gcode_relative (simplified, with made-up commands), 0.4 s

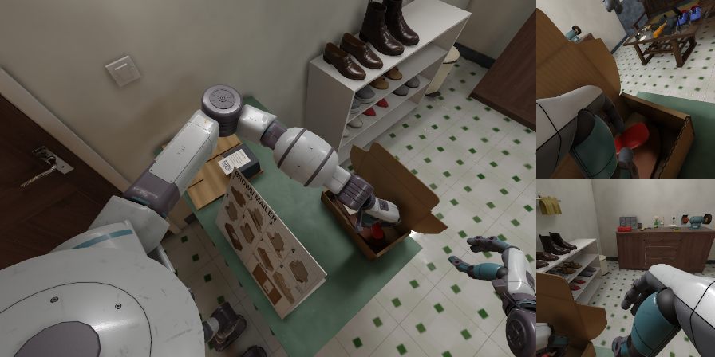R 778 -251 1028, 12 56 -82, 99 -9 8, 50, tips 21 23 153, 30 93 154, 6 93 154. L 740 -44 861, 0 -1 -100, -81 59 0, 16, tips 25 -33 133, 26 -82 135, 8 -56 81. Base. Camera 306 -97 1735, 26 44 -86, 79 -61 -7

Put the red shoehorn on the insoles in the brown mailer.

T1 G91 G1 X0.0 Y0.0 Z0.0 A0.0 B0.0 C0.0 S49.4
T2 G91 G1 X1.3 Y-0.2 Z-33.8 A0.0 B0.0 C0.0 S11.7
